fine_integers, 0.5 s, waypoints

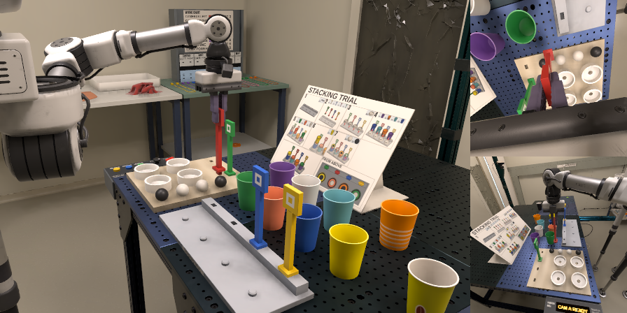R 665 201 238, 0 0 -100, -100 0 0, 9. Base. Camera 214 -676 492, 47 81 -35, 87 -49 1
66498,20099,23821,-22261,22168,65,909,0,0,0

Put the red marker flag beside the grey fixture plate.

62149,6140,22370,-22310,22216,24,22,-7,18,4
